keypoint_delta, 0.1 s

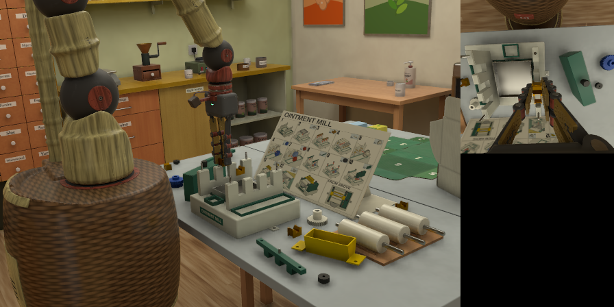R -39 397 1346, 0 100 0, -55 0 83, 19. Base. Camera 1254, -2 28 96, 100 6 0

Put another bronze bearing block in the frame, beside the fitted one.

R500504500494501509506501491 B500500500
